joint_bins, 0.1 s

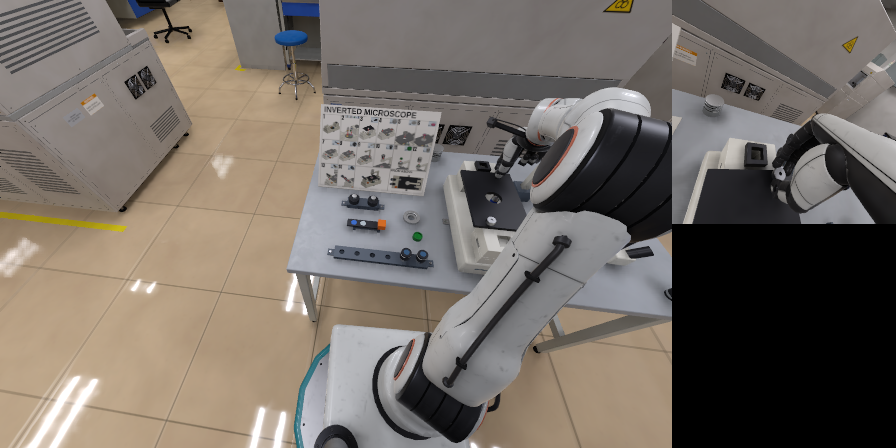R joints 29 22 92 -13 29 0, 687 -330 890, 4 -3 -100, 84 -53 5, 15, tips 21 44 176, 34 81 178, 9 80 178, -14 57 92, -30 56 83. Torso joints 377. Base. Camera 15 161 1435, 59 5 -80, 9 -100 0

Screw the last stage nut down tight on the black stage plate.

128 128 128 128 128 128 0 128 128 128 128 128 128 128 128 128 128 128 126 128 128 127 128 128 128 128
